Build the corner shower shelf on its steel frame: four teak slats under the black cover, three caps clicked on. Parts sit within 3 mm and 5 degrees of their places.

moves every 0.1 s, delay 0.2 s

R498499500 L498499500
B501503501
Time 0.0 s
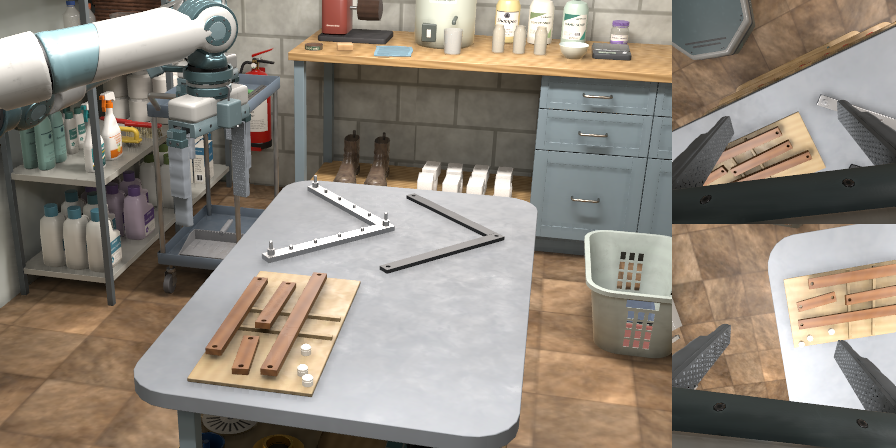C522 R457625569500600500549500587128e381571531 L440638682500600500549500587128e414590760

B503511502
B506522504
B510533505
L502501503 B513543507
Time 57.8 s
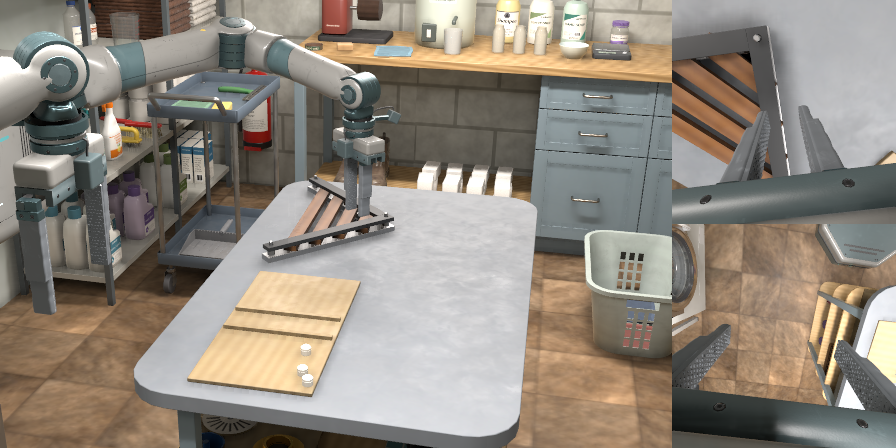C522 R423625504500600500523500597128e351588471 L513684717500600500558500419037e442602763

L487499430500489500500
L487499430499489500500e526496459
L487499430499490500500e526495455
L487498429499490500500e525496453
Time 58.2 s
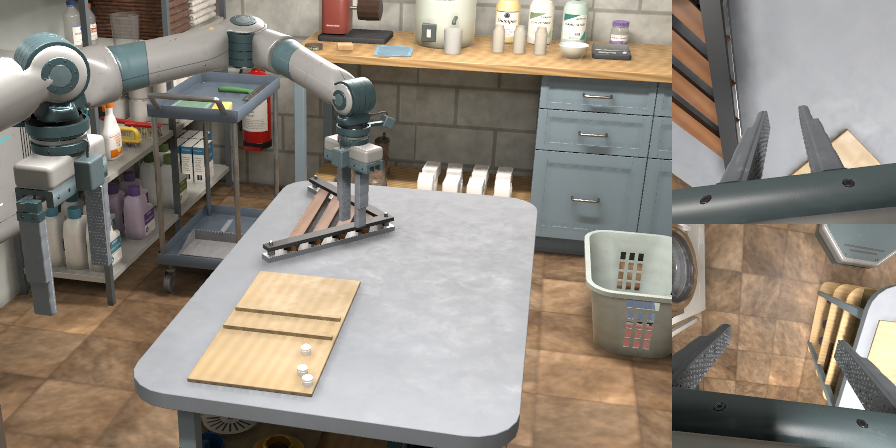C522 R423625503500600500523500597128e351588471 L510682694501600501567500426037e450599753

L487499430499490500500e524497450
L487499430499489500500
L488499430499489500500
L488499430499489500500
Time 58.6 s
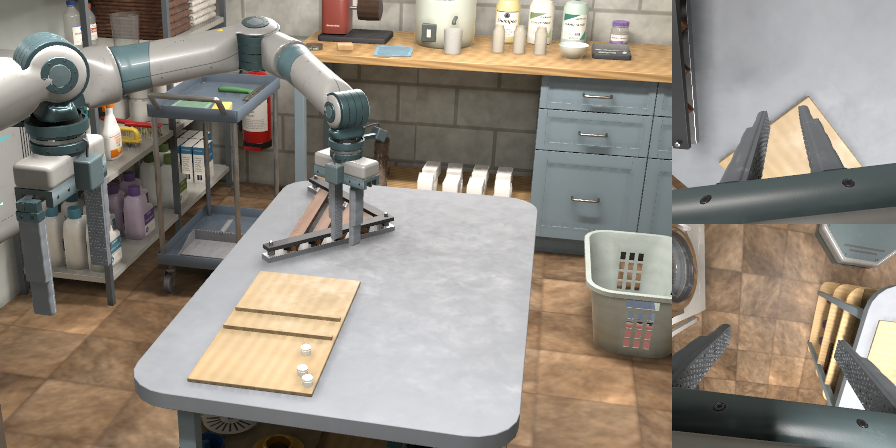C522 R423625503500600500523500597128e350588471 L506682670500600501576500435037e458598738

L488499430500490500500e517499440
L487500430500490500503e514498439
L487499430500490500500e511499438
L487499431499489500500e509503437
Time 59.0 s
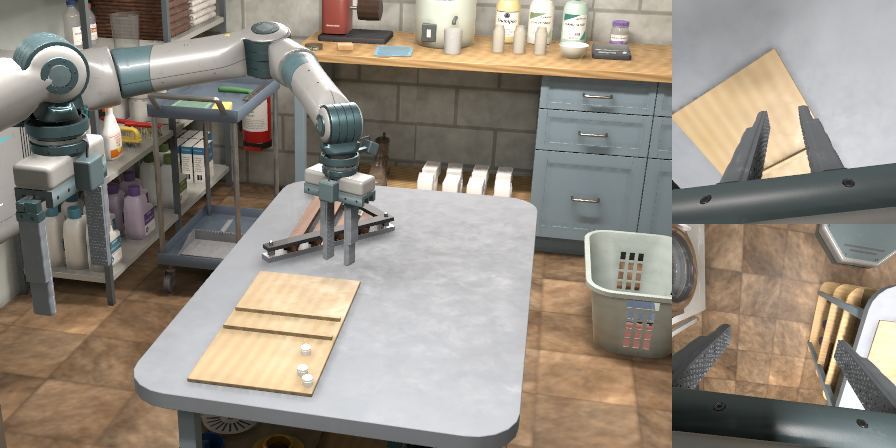C522 R423625503500600500523500597128e351588471 L503682646500600500583500445037e465597721

L488499431499489500500e506503435
L488499431499489500500
L488499431499490499500
L488499431499490499500
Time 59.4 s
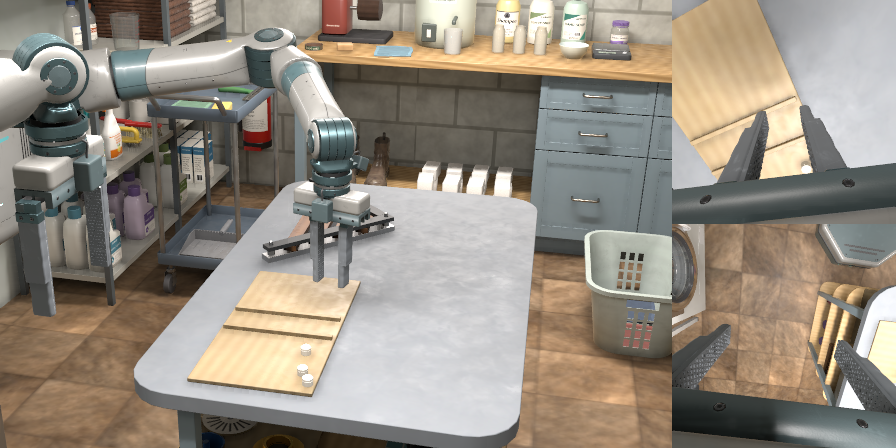C522 R423625503500600500523500597128e350588471 L499682623500600501590501456040e468597700

L488499431500490499500e492507429
L487500431500489500500e488508427
L487502431500489500500e483509428
L488507433499490499500e480513430
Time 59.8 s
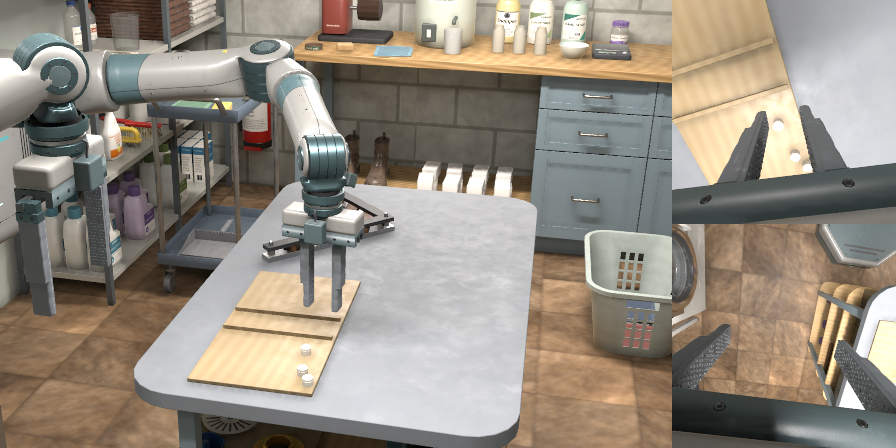C522 R423625503500600500523500597128e350588471 L496682599500600500594500467040e468598678

L490515442499493499500
L492522454499495499500
L494525472
L497522486
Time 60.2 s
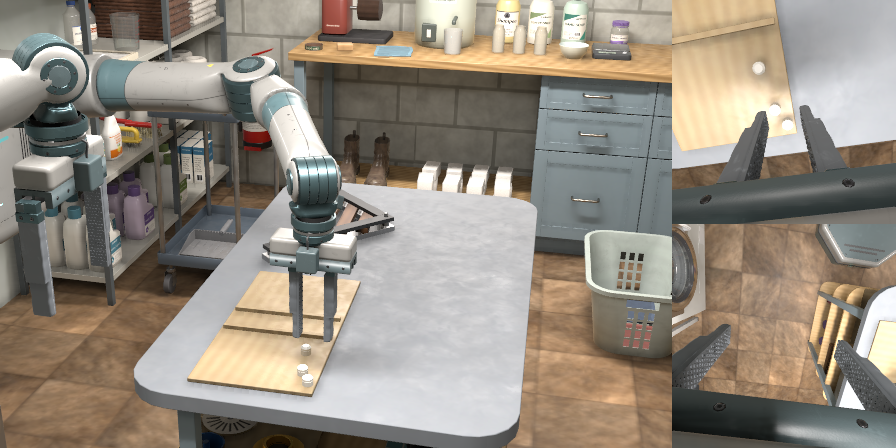C522 R423625503500600500523500597128e351588471 L493685576500600501598501478040e463602655

L498514496
L499506500
hold
hold
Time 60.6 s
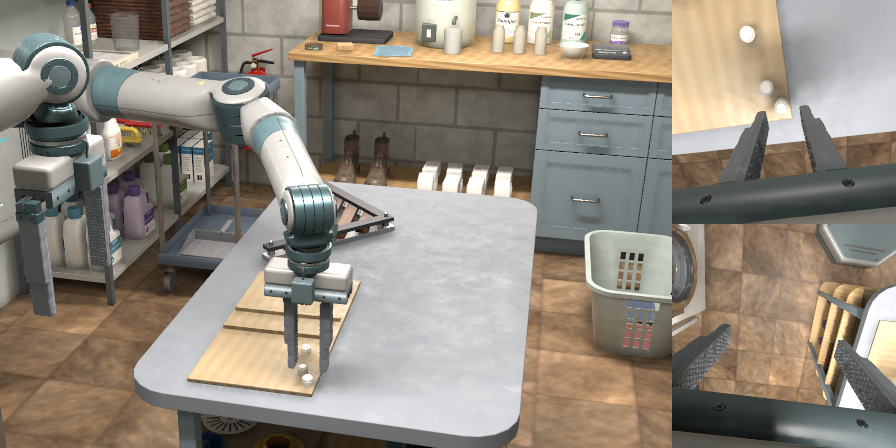C522 R423625503500600500523500597128e351588471 L492692568500600500598500480040e460608646

hold
hold
hold
hold
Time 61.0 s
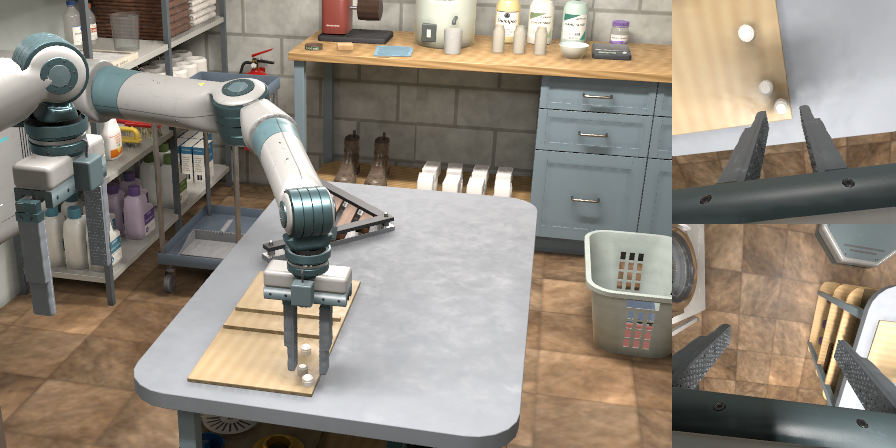C522 R423625503500600500523500597128e351588471 L492693568500600500598500480040e460609646

L499499503
hold
hold
hold
hold
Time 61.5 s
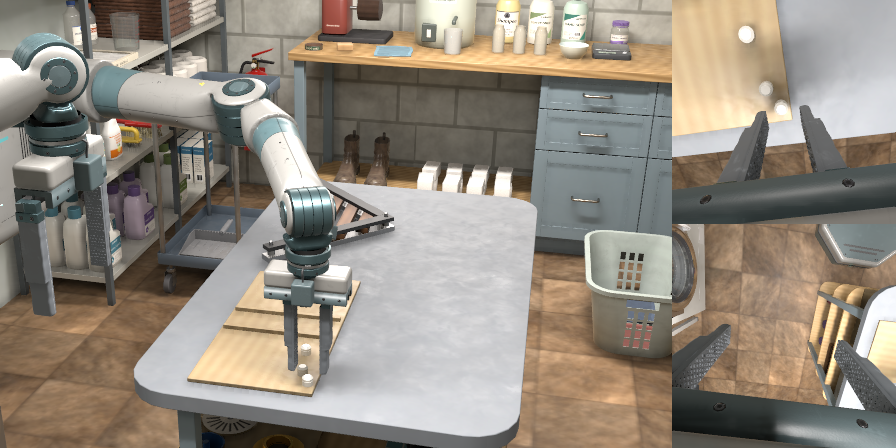C522 R423625503500600500523500597128e351588471 L492693569500600500598500480040e460609647

L498494505
L498489508
L499487510
L499488509
hold
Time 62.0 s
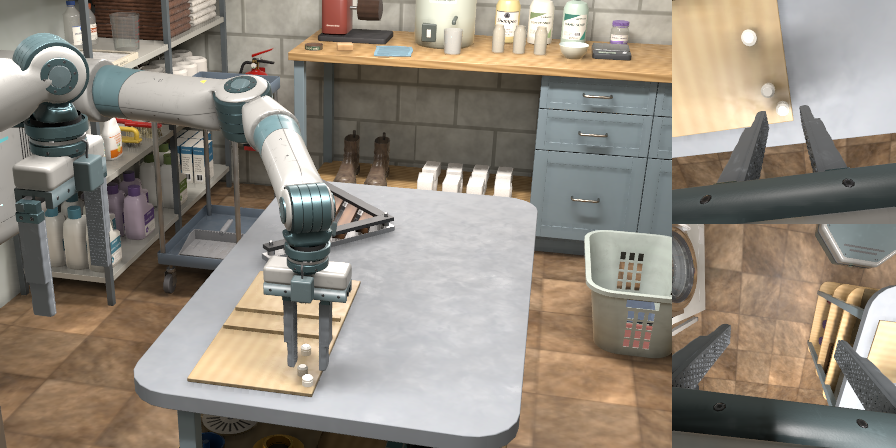C522 R423625503500600500523500597128e351588471 L492691570500600500598500480040e460608648

L499495504
hold
hold
hold
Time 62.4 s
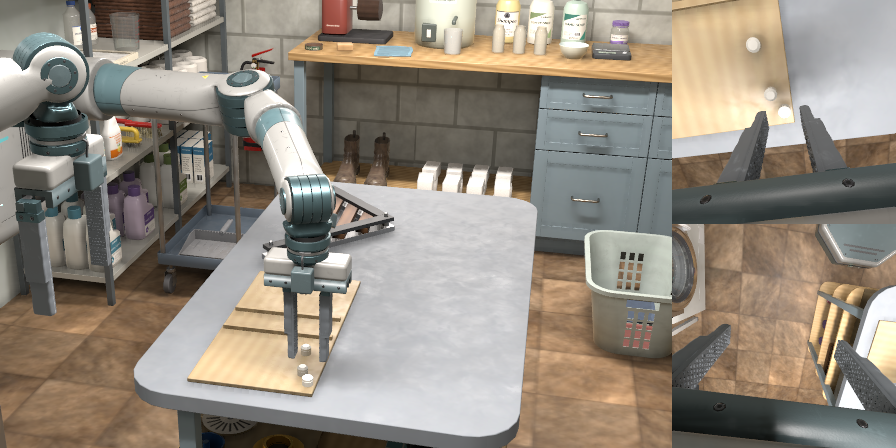C522 R423625503500600500523500597128e351588471 L492689572500600500598500480040e461606650

L499494501
L499490500
L499488500
L499489500
hold
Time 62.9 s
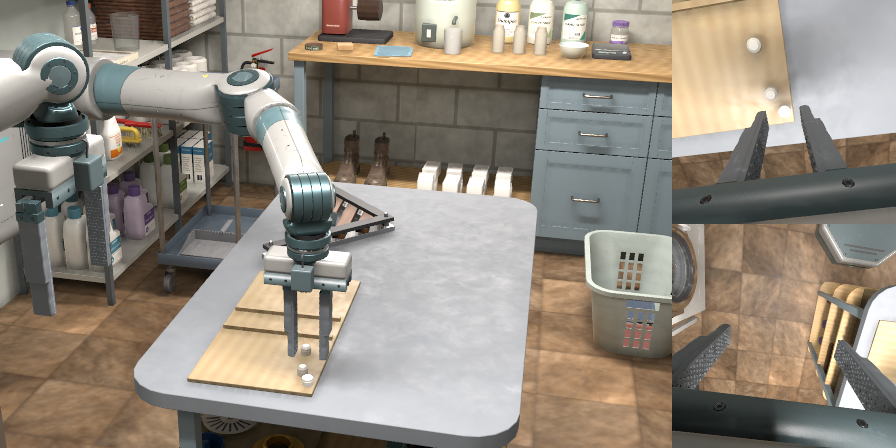C522 R423625503500600500523500597128e351588471 L492688572500600500598500480040e461605650

hold
hold
hold
L499494501
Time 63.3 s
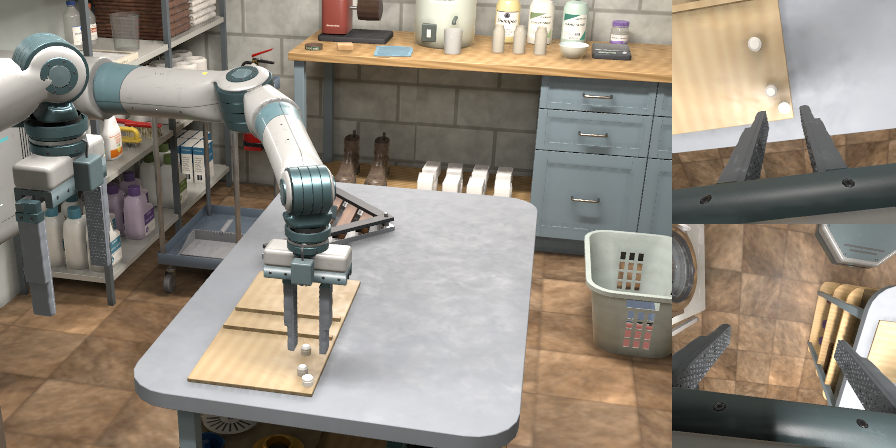C522 R423625503500600500523500597128e351588471 L492685571500600500598500480040e461604650

L499490501e498495495
L499487501e498494495
L500489502e498495497
L499493502e498497498
hold
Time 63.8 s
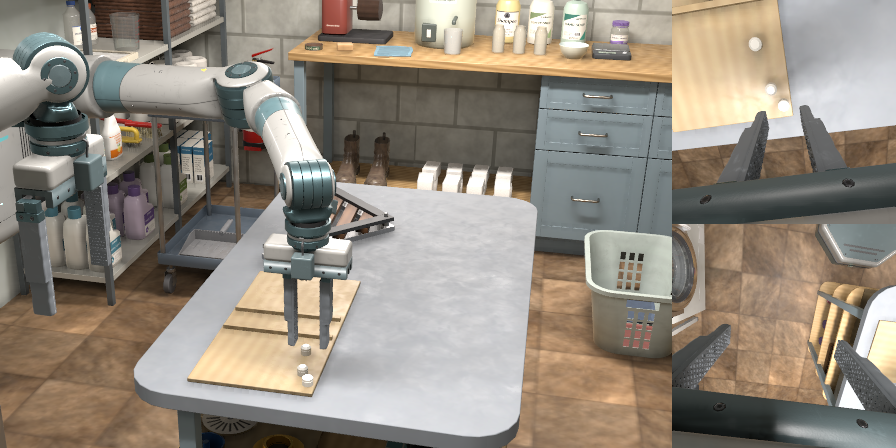C522 R423625503500600500523500597128e351588471 L492682571500600500598500480040e461601650

hold
hold
L499512500
L498525499
L497539498
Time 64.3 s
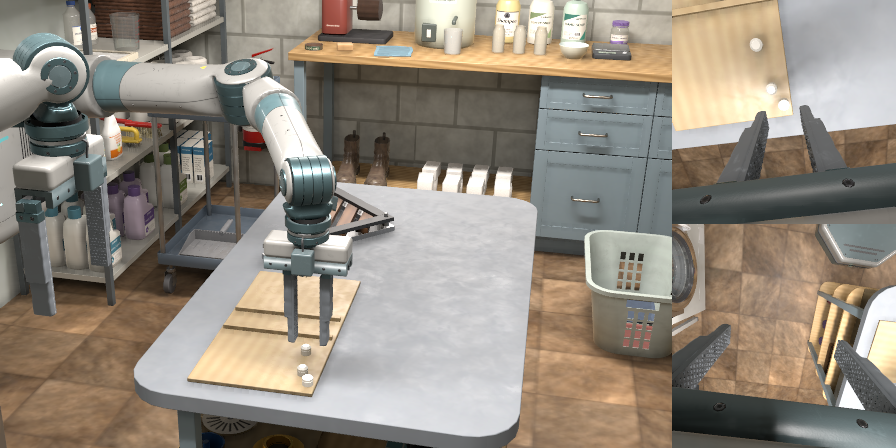C522 R423625503500600500523500597128e351588471 L492682571500600500598500480040e461601650

L497543498
L498538499
L499529501
L499516501
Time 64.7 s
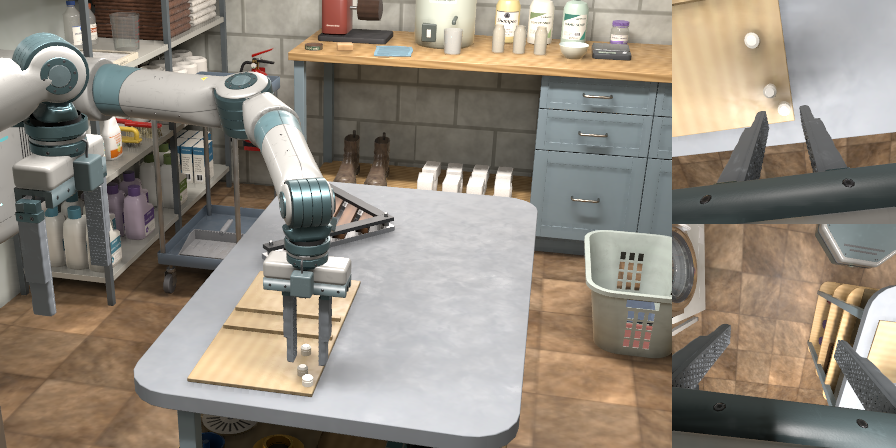C522 R423625503500600500523500597128e351588471 L491692570500600500598500480040e461608648

L499507502
hold
hold
hold
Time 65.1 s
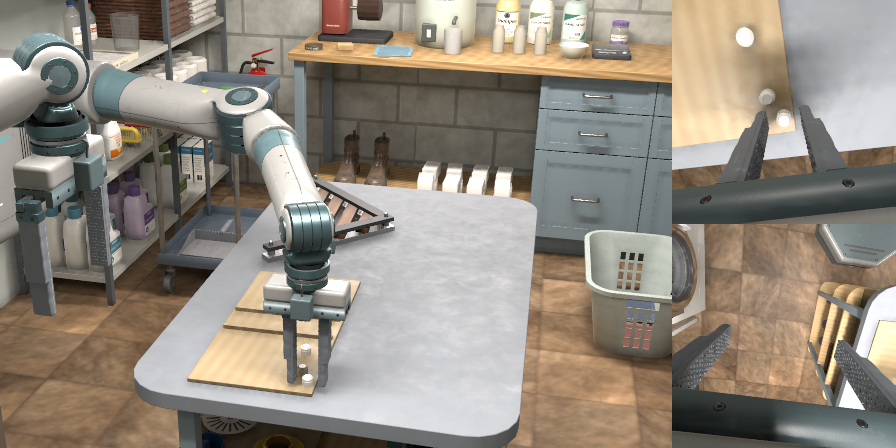C522 R423625503500600500523500597128e351588471 L491700570500600500598500480040e460613648

L499498501500500500461
hold
hold
hold
Re502501500 L499492502e499495497
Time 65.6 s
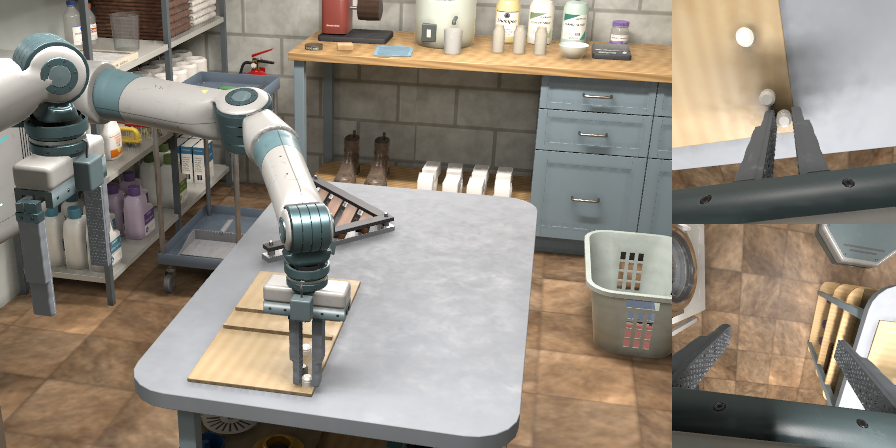C522 R423625503500600500523500597128e351588471 L491700570500600500598500480017e460613648

L499479502e500487499
L501464510e504478508
L504454522e508470523
L509456539e513470540
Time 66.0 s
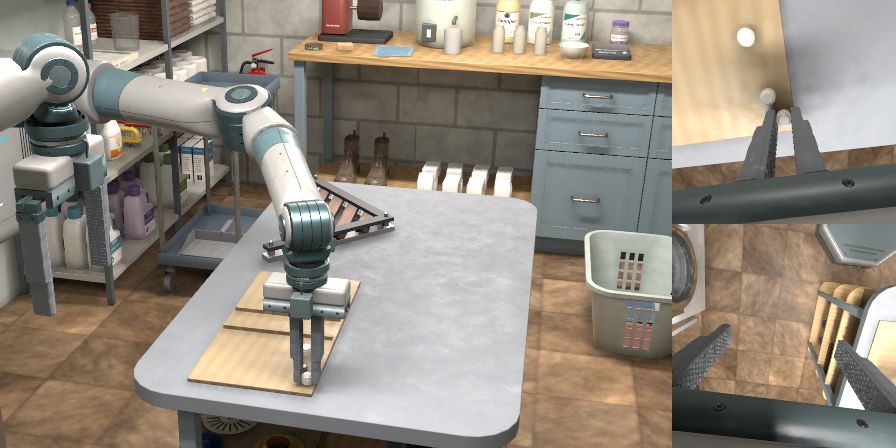C522 R423625503500600500523500597128e351588471 L491698570500600500598500480017e460611648

L513467554e516476551
L515480564e516484560
L516491569e515492560
L516496570e511494562
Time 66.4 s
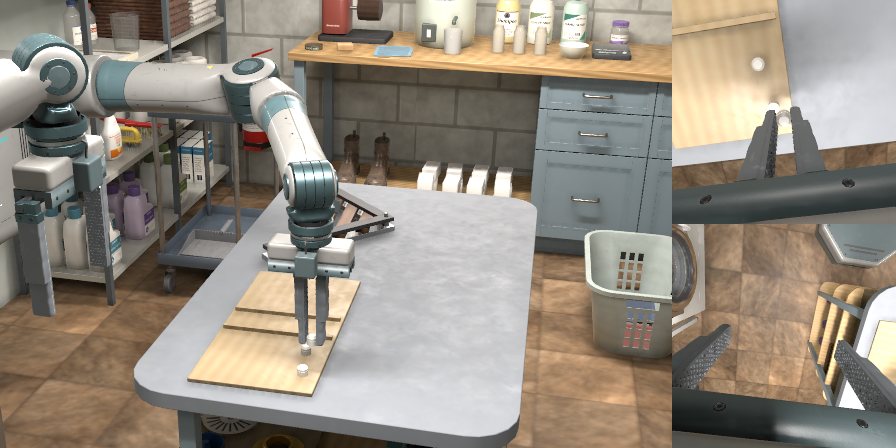C522 R423625503500600500523500597128e351588471 L494684580501600500598499480017e464601660

L516498570e508497561
L515499570e505497560
L516499570e502499560
L516499571e500499557
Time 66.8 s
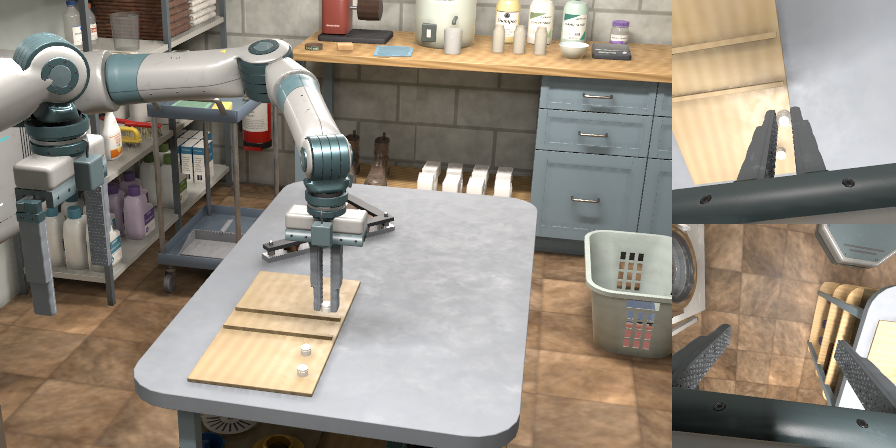C522 R423625503500600500523500597128e351589471 L499682603500600500598499480017e468597681

L516499571e497499556
L516499570e495501554
L516499570e493502552
L516500570e491502550
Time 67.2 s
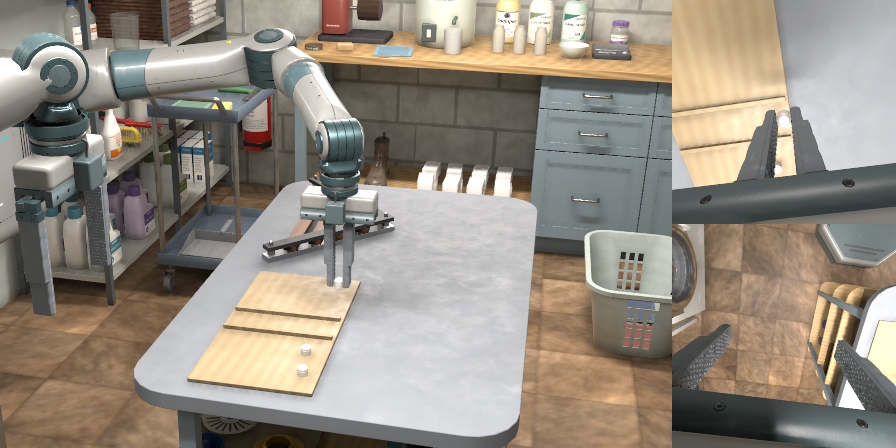C522 R423625503500600500523500597128e351588471 L504682626500600500598500480017e468596702

L516500570
L516499570
L517499570
L517499570e486504541
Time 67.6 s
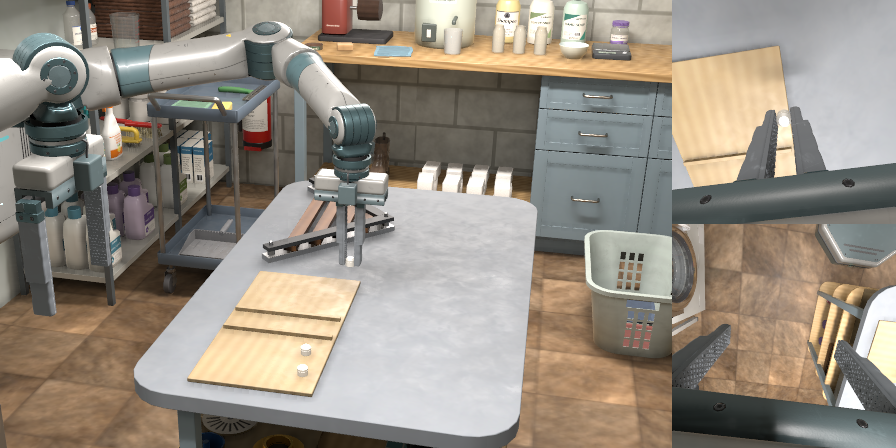C522 R423625503500600500523500597128e350589471 L509682649500600500598500480017e465596720

L517500570500500500500e485502538
L516499570
L516499570
L516499570
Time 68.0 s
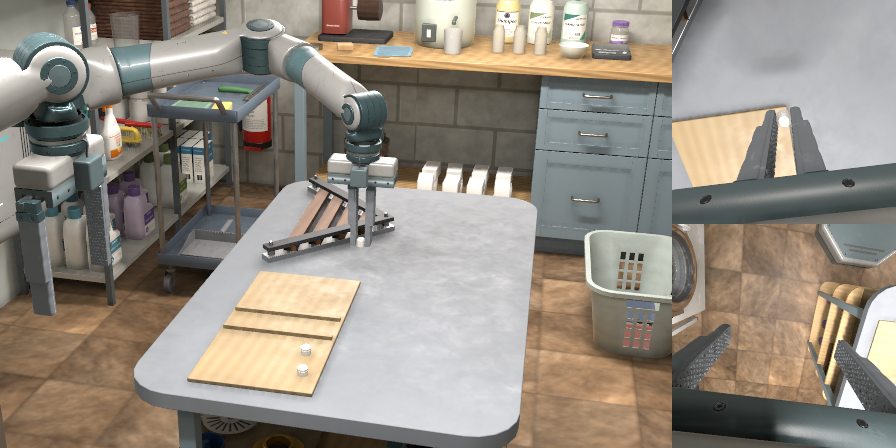C522 R423625503500600500523500597128e350589471 L516682675500600500598500480017e458598739

L516499570e485505528
L516499570e486503524
L516499570
L516499569
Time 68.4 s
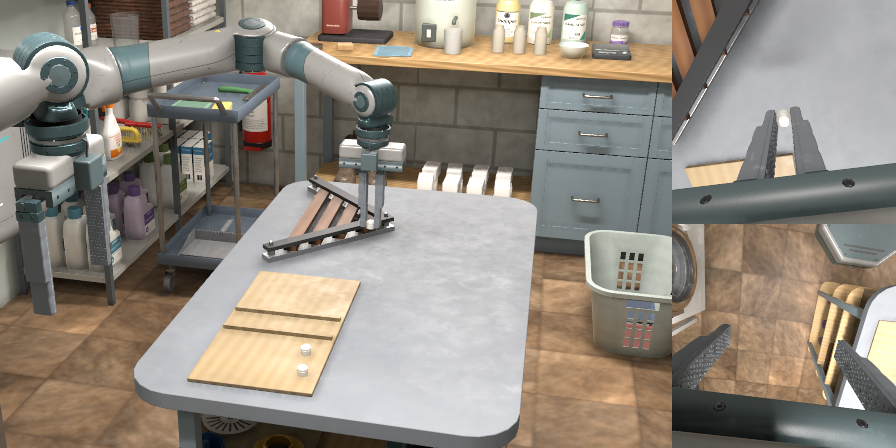C522 R423625503500600500523500597128e351589471 L520682695500600500598500480017e454600747

L517499569
L516499566
L514500560e496506506
L510502547e499503502
